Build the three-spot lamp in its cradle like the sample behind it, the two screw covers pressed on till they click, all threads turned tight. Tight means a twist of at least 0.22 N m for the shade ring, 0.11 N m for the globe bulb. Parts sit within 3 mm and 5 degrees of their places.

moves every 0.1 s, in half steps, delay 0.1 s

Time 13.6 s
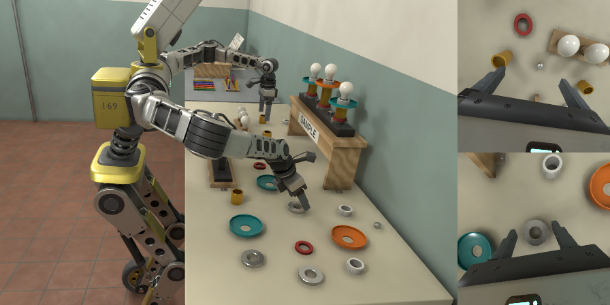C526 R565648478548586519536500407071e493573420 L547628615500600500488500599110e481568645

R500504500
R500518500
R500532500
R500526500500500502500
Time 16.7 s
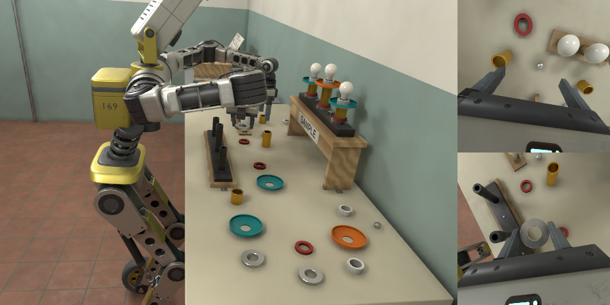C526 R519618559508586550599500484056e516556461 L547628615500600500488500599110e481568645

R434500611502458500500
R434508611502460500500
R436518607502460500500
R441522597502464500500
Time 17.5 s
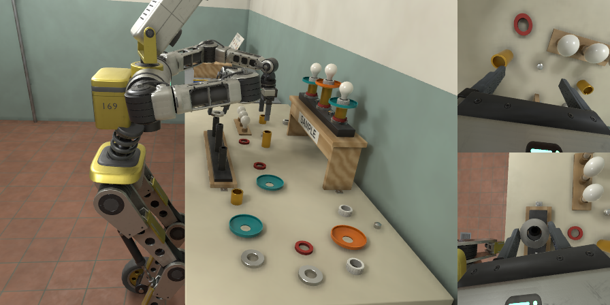C526 R494622599481586548593500536056e517568502 L547628615500600500488500599110e481568645

hold
hold
hold
R500504500
R500508500
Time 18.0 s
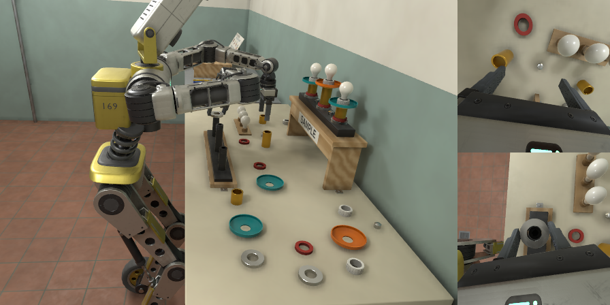C526 R494623600481586548593500537056e516568503 L547628615500600500488500599110e481568645

R498510500
R500508500
R500510500
R500512500
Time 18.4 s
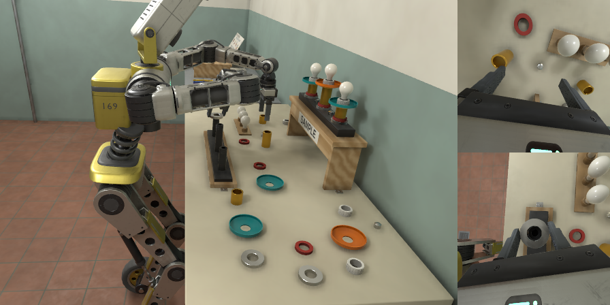C526 R494625600481586548593500537056e516569503 L547628615500600500488500599110e481568645

R500508500
hold
R500500500
hold
R500504500
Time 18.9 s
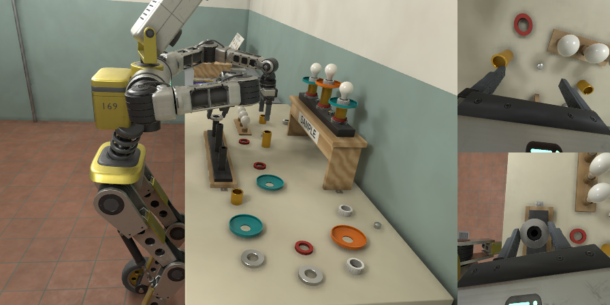C526 R494627600481586548593500537056e516570503 L547628615500600500488500599110e481568645

R500524500
R500546500e499516506
R500562500
R500568500
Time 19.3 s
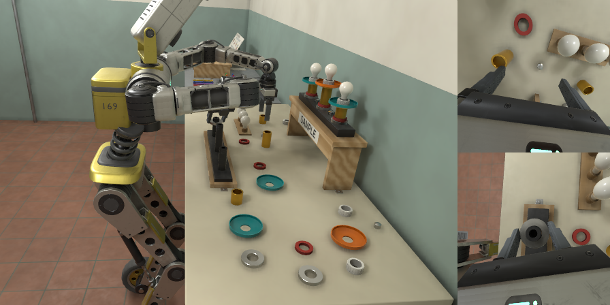C526 R494633600481586548593500537056e516572504 L547628615500600500488500599110e481568645

R500562500
R500550500
R500530500
R500514500500500500515
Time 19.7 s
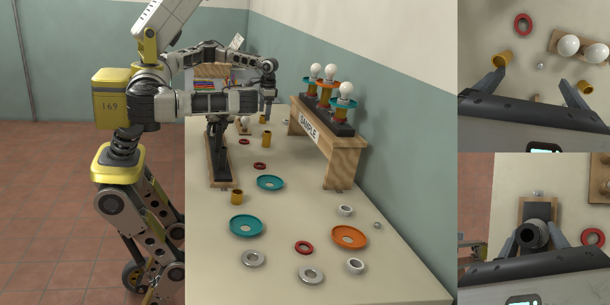C526 R494646600481586548593500537056e516579505 L547628615500600500488500599110e481568645

hold
hold
hold
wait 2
R500472500
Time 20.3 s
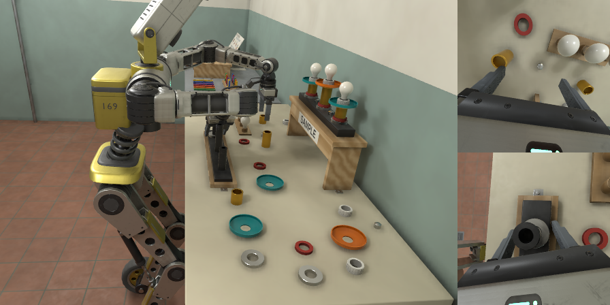C526 R494647600481586548593500537071e516580505 L547628615500600500488500599110e481568645

R500442500
R500410500
R500396496 L498500498500498502487
R510406481 L487498491499486506500
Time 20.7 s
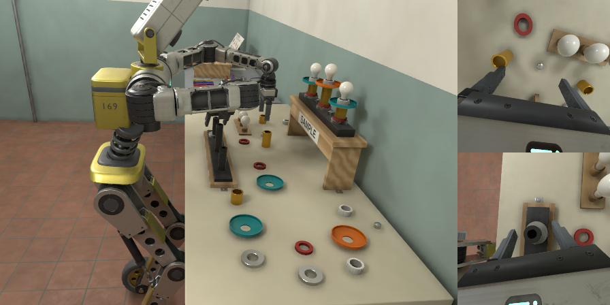C526 R494632600481586548593500536071e516574504 L547628615500600500488500599110e481568645

R520428462 L470502479497470514468
R536450431502500502500 L449526465492448525500
R547466402504500502500 L434554452487432533492
R552478386504500502500 L429576445483426533500
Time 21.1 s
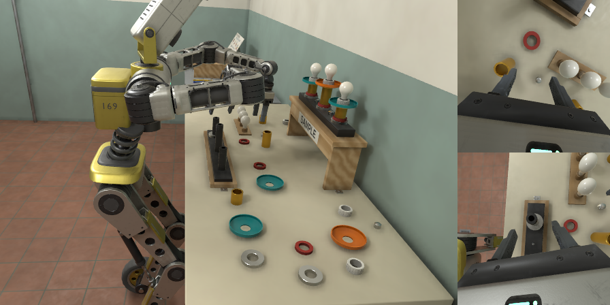C526 R500618589481585549593500536071e519566494 L539631609487599494460501592061e482569645

R551486382e503506376 L433580446479428528500
R547496382502498502500e491508373 L451568461482446520500
R543508379502498502500e481520374 L472550477489468513500
R539520377502500502500e471530377 L489528489495486506500
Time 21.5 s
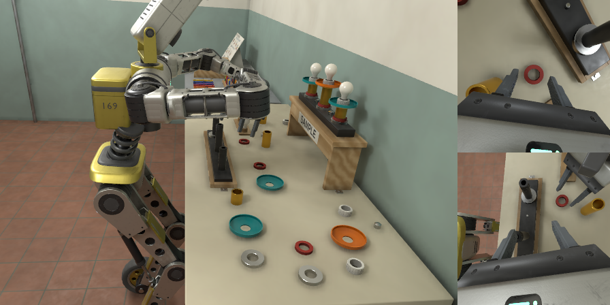C526 R510615564480584551593500537071e520567467 L527647600477593473424500565061e478577648

R537524379502500502500e460530382 L496510496
R533528378502500502500 L500500500
R531530378502500502500
R527528378
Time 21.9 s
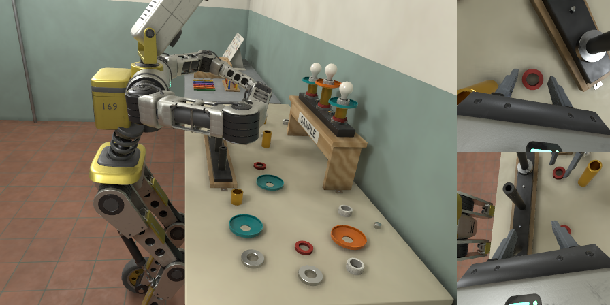C526 R519621534479582553593500536071e508575436 L526649599477593471422500562061e478579649

R525528376502500500500
R521528375502500502500
R519528375502500502500e428506435
R515526375502498502500
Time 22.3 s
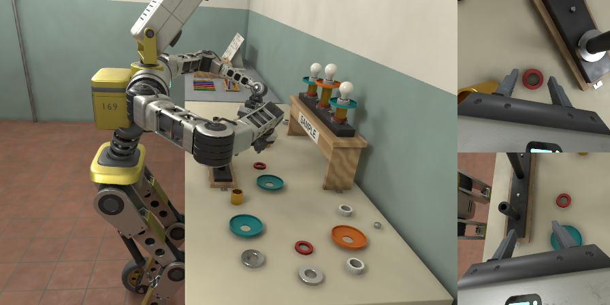C526 R524627507478581555593500536071e492579419 L526649599477593471422500562061e478579649

R513526375502498500500
R511528377502500500500
R507526376502500500500
R505526374502500502500
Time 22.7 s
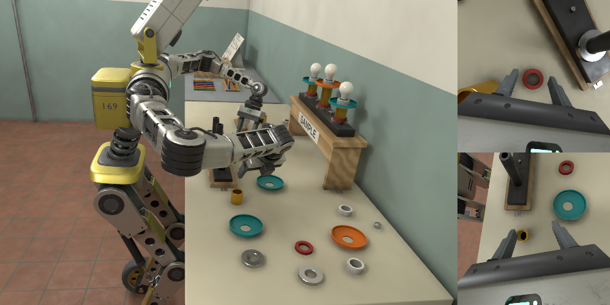C526 R526632480478579557593500536071e478580410 L526649599477593471422500562061e478579649

R503526374502500502500
R499526375
R497526375502498500500
R495526375
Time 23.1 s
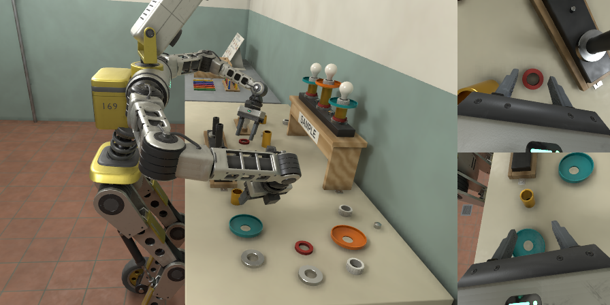C526 R526637456477578558593500536071e471580408 L526649599477593471422500562061e478579649

R493526375502500502500
R491528379502500502500
R490530389502500500500
R491532419
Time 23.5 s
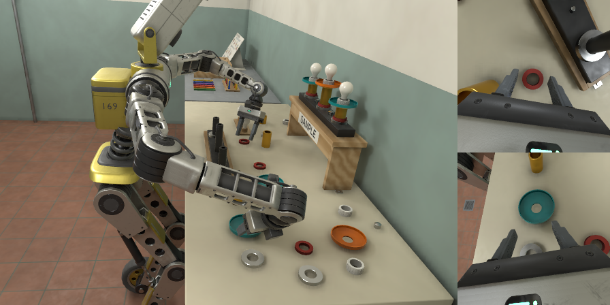C526 R525643429477577560593500536071e469581407 L526649599477593471422500562061e478579649

R494532451
R498520478
R501508494
hold
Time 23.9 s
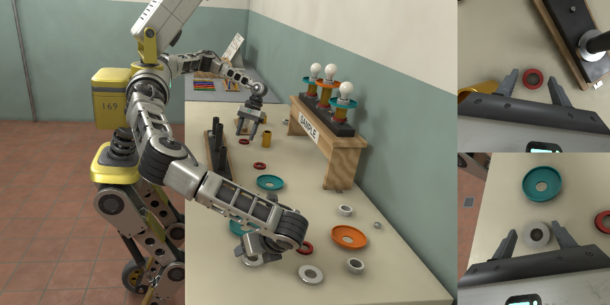C526 R524648420477577560593500536071e471583408 L526649599477593471422500562061e478579649

hold
hold
R502518500e512498503 L500518502
R502534500 L500532504
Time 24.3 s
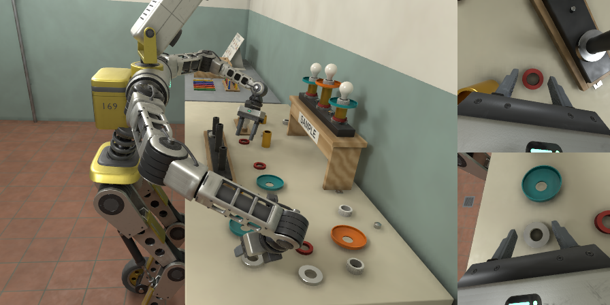C526 R524648420477577560593500536071e471583408 L526649599477593471422500562061e478579648

R502528500 L502528502
R500514500 L502514500
L500504500
hold
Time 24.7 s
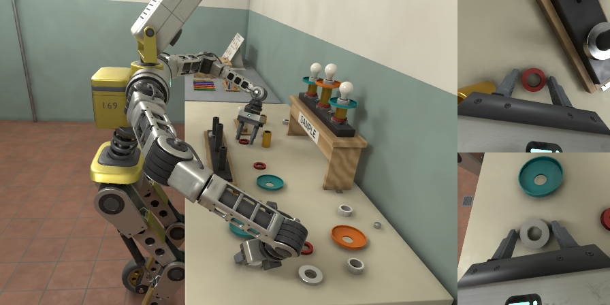C526 R524653420477577560593500536071e474584409 L526654599476593471422500562061e479581648

R500500500502500502468 L500500502500500500468
hold
R500500500500500500500
hold
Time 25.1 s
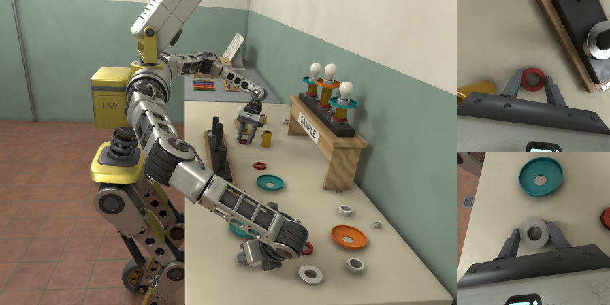C526 R524653420476576560593500536056e474584409 L526654600477593471422500563045e478581648

hold
hold
R501478506 L496474500
R504454520 L488446499500504500500
R511446553 L466418497498516500500
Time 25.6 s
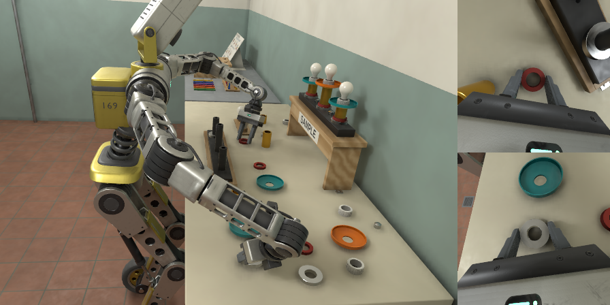C526 R524652420476576560593500536056e473584409 L526652599476593471422500562045e478580648

R516452588 L444406497498526500500e468458519
R518458610 L426404495500534500500
R515466620 L414410494500540502500
R511470623 L408428496500542502500
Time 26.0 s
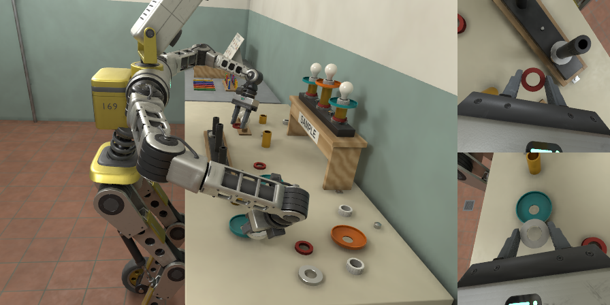C526 R527641437476577560593500536056e470581407 L515633599473593475434501575045e471572653

R509472625e522494506 L408452496500542502500
R503472625e529494511 L424484497500536502500
R499472624e533496513 L450506498500526502500
R495472624e537498515 L474512498
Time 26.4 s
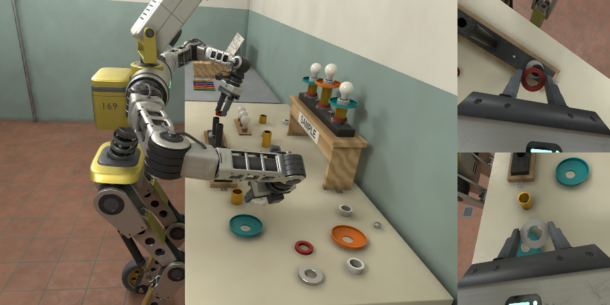C526 R529635464476577560593500537056e474580409 L497623598467593484458501591045e463570656

R491472624e542496520
R485470621
R479470621 L500500500500500500500
R475472620
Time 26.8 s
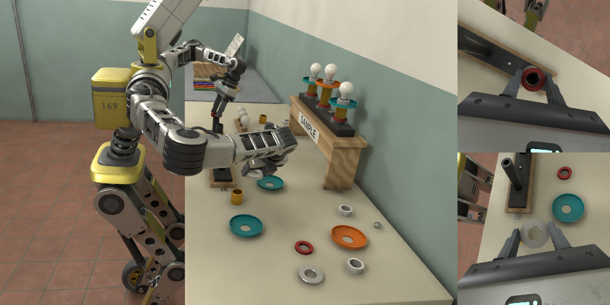C526 R526629490476577560593500537056e483580413 L494624598465593486463500593045e462570657

R471472620
R467472620e564488550
R463472617e563484556
R457472617500500500500e564480566
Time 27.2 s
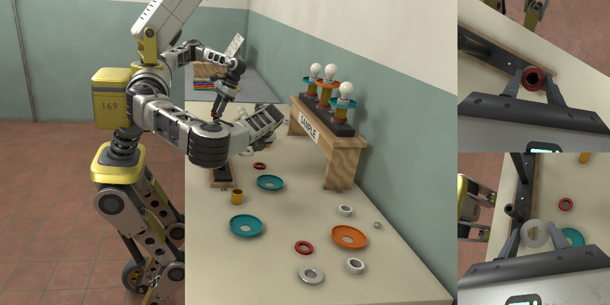C526 R520623516476576560593500537056e496578422 L494624598465593486463500593045e462570657

R454472614e562478572
R450472612e559476582
R448474610e554472591
R446478606e546466592
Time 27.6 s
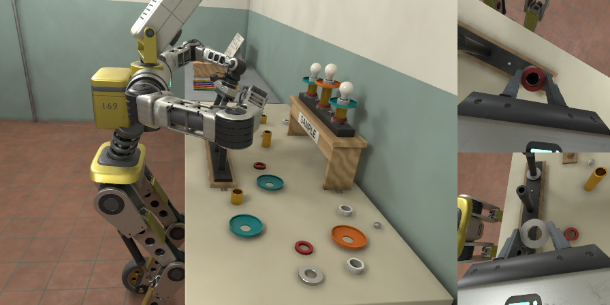C526 R510617541476577560593500537056e509574438 L494624598465593486463500593045e462570657

R449484594
R462500567
R478516538
R491516515
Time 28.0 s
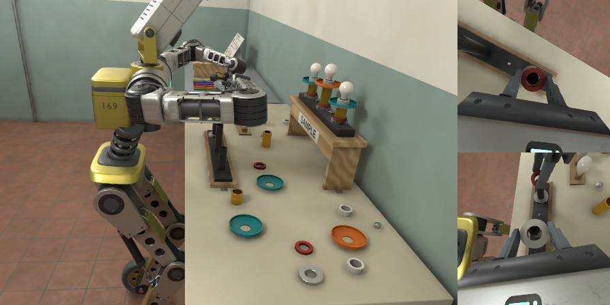C526 R499615562476577560593500537056e518568458 L493624598465593486463500593045e462570657

hold
hold
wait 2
R502502500 L500502500
R500506500 L500506500
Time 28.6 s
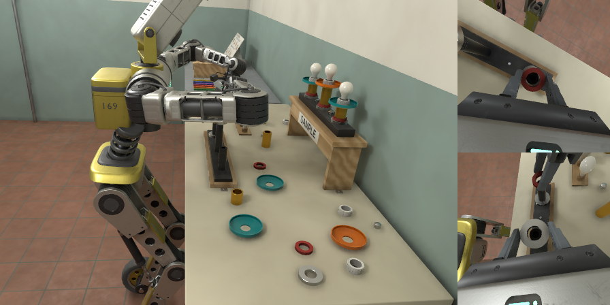C526 R498616563476576560593500537056e518568458 L494624598465593486463500593045e462570657

R500508498 L500508500
R500510498 L500508500
R500512500 L500510500
R500512500 L500512500
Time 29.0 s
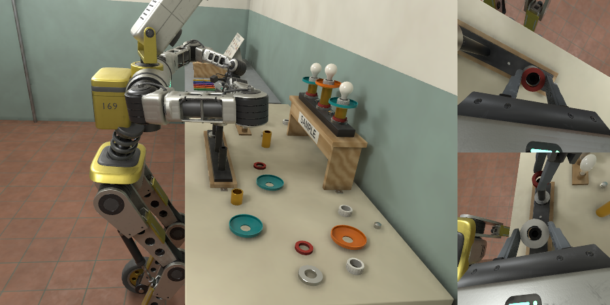C526 R498618563476576560593500537056e518569458 L494626598465593486463500593045e462571657

R500508500 L500508500
hold
hold
hold
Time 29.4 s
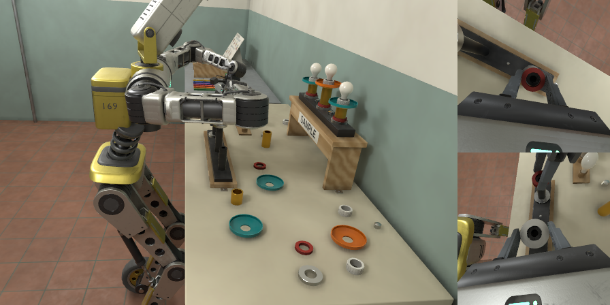C526 R498620563476576560593500537056e518570458 L494627598465593486463500593045e462571657

R500522500 L500522500
R500546500 L500542500
R500562500 L500556500
R500568500 L500560500
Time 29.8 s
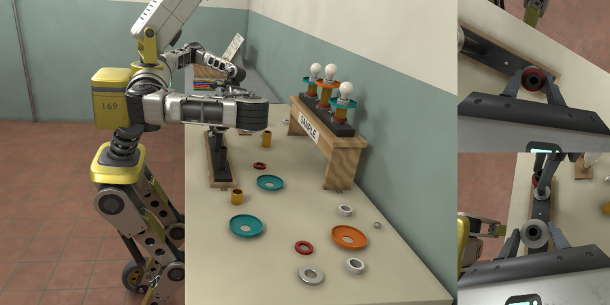C526 R498626563476576560593500537056e518572459 L494633598465593486463500593045e463573657

R500570500e503530506 L500554500
R500568500 L500542500e508508497
R500560500 L502526500
R500548500 L500512500500500500515
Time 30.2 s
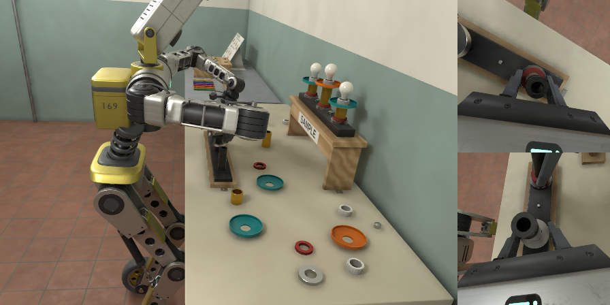C526 R498640563476576560593501537056e519579460 L494643597465593486463500593045e464577656

R500530498
R500512500500500498515 L500500500
R500504500
R500502500500500500500
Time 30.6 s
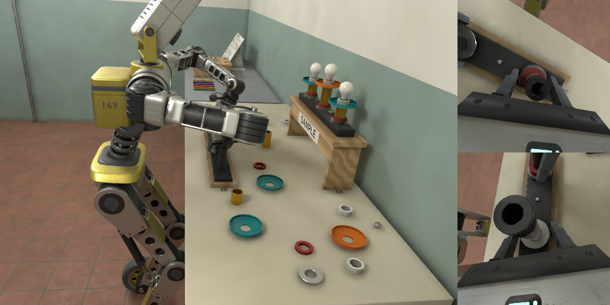C526 R498646563477576560593500537071e519583461 L494645597465593486463500593060e465576656

hold
hold
hold
R500472500 L500474500
R500438500 L500446500
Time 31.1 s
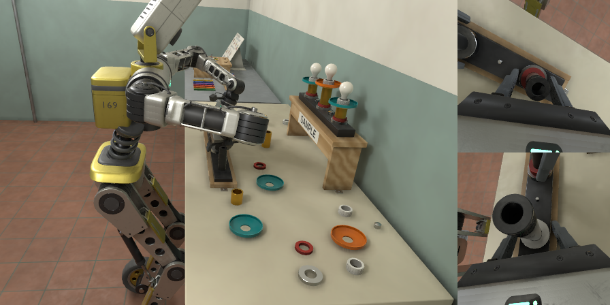C526 R498646563476576560593500537071e519583461 L494645597465593486463500593060e465576656

R500406500 L500418500
R500388500 L502404498
R502392498 L511416485500490502500
R507410491500502500500 L523444468497478506500e523474486
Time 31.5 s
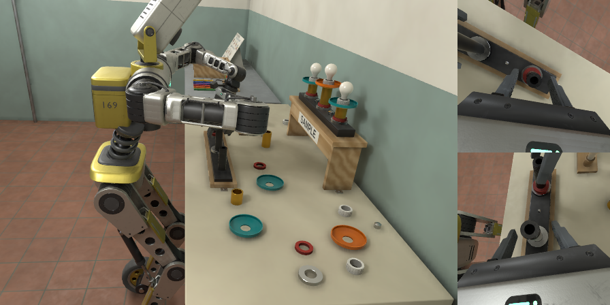C526 R498628563477576560593500537071e519574459 L494629597465593486463500593060e463572657

R527442464500508500500 L545480442495462510500e544482476
R550472436498516500500 L563508419493446511500
R568498412498522500500e460500408 L575528406491438511500
R575512400498524500500 L577540405489434511500
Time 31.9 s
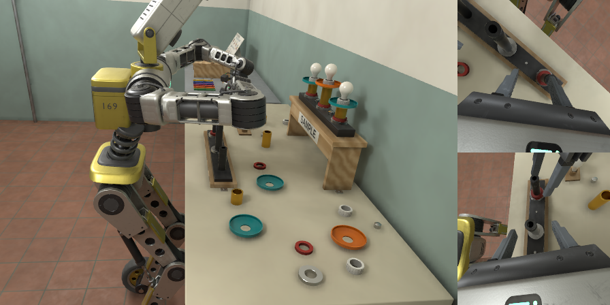C526 R504615555481577561595500531071e515568450 L503623586465590474440500580060e472569652

R576522394496526500500 L577548405487434509500
R574526392496528500500 L579552405485434507500
R572526390496528500500 L581554407486436505500e546528460
R568524388496528500500 L581552409486436503500e544528460
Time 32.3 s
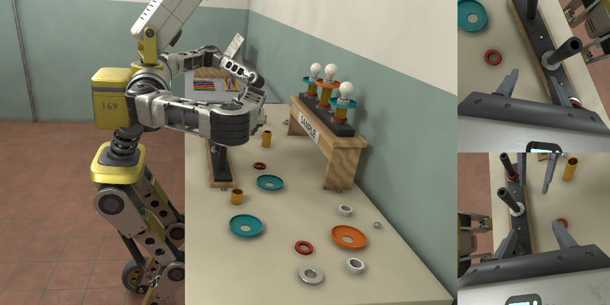C526 R522619530495578562600500509071e500573426 L521633563479584449407499537060e486575642

R565524385496528500500 L578554415486438501500e538528459
R563526385496528502500 L571554424486444499500e536526457
R561526385496528502500 L551548446490460499500
R557526383496528500500 L531540469494476497500
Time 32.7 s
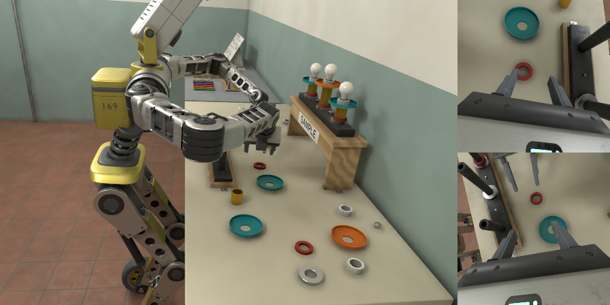C526 R535623508506580560600500491071e489575417 L536643547500579438400499500060e492579635

R553526380494528499500 L513524485496488498500
R549526378494530501500 L504508496
R547524378496530502500
R541526375496530502500
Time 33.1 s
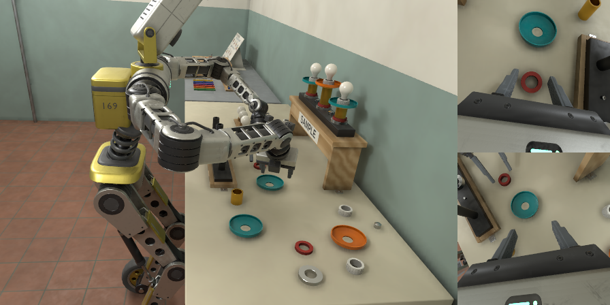C526 R546629483518582555595500470071e478577410 L540648543507577436401500488060e494582632

R538526373496530502500
R534526373496532502500
R532526372496532502500
R526528372496530502500
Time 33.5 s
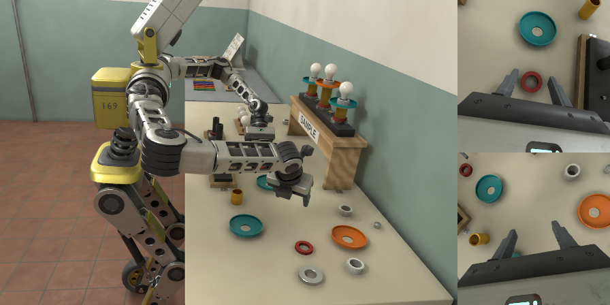C526 R555635455528583548586501449071e471579408 L540648543507577436401500489060e494582632

R520528371496530502500
R516528371496532502500
R513530375498530502500
R509532382498528502500e508500501
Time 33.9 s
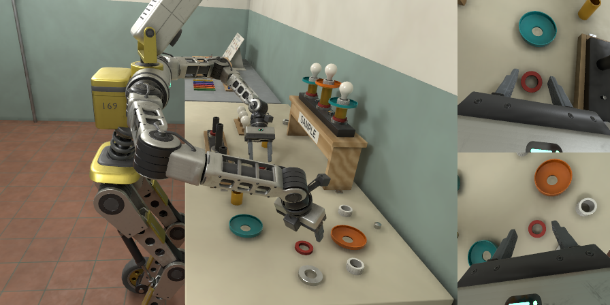C526 R559641427537585538572500431071e469579407 L540648543507577436401500489060e494582632

R504532414498520502500e514500501
R503530448498512500500
R500520476498506500500
hold
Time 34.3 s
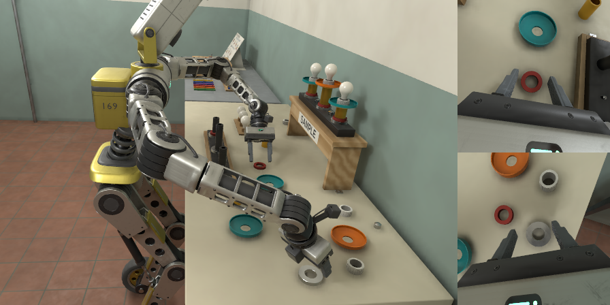C526 R561647408541585532561501420071e471580407 L540649543507577436401500489060e494582632

hold
hold
hold
hold
R502518502 L502518500
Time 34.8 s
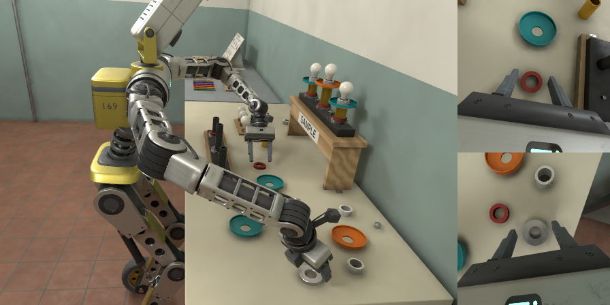C526 R560648407542586531560500420071e471580407 L540648543507577436401500489060e494582632

R502534502 L502532500
R500530502 L500528498
R498512500 L500512498
R500502498
